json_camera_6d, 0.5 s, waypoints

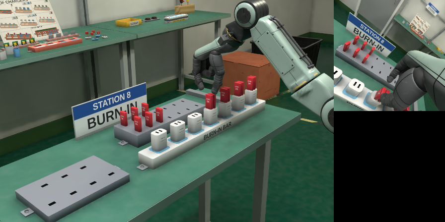R 123 -73 1198, 1 92 40, -69 -28 67, 18, tips 19 30 149, 20 82 150, 8 53 86, -14 49 79. Camera 540, -3 -93 -38
{"arm": {"position": [0.123, -0.073, 1.198], "rotation": [-0.727, 0.280, -0.627, -0.687, -0.282, 0.670], "gripper": 0.018, "thumb": [0.019, 0.030, 0.149], "index": [0.020, 0.082, 0.150], "middle": [0.008, 0.053, 0.086], "ring": [-0.014, 0.049, 0.079]}}

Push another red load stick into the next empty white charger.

{"arm": {"position": [-0.051, -0.066, 1.252], "rotation": [-0.697, 0.293, -0.655, -0.717, -0.246, 0.653], "gripper": 0.018, "thumb": [0.019, 0.030, 0.149], "index": [0.020, 0.082, 0.150], "middle": [0.008, 0.052, 0.089], "ring": [-0.014, 0.049, 0.079]}}
